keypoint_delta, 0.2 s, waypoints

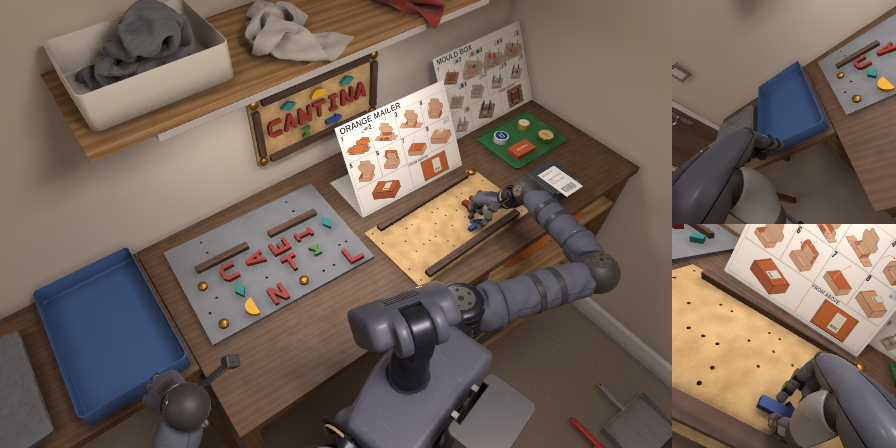R 395 1211 1019, -10 99 -11, -57 3 82, 6, tips 16 31 124, 16 61 126, 6 45 63, -10 43 56, -22 42 51. L -324 993 385, 0 100 0, 74 0 -67, 96, tips 15 12 123, 21 -106 124, 4 -106 125, -13 -107 122, -28 -104 102. Base. Camera 1246, -2 76 65, 100 3 0

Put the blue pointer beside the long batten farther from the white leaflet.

R490488503524498490518503497t500499500i500502500m500500501r500499501l500500501 L500500500 B500500500
